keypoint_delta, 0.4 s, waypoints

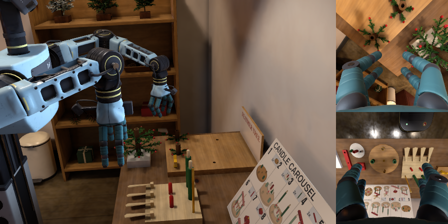R -153 395 704, 0 100 0, -6 0 100, 112, tips 19 -66 131, 19 66 131, -19 66 131, -19 -66 131. L -56 560 1312, -1 100 0, -67 -1 -75, 39, tips 19 27 131, 19 -27 131, -19 -27 131, -19 27 131. Base. Camera 752, -2 39 92, 100 5 0

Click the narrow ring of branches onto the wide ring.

R500500500501501500501501500 L551557541500502499506500505t500500500i500500500m500500500r500500500 B500500500
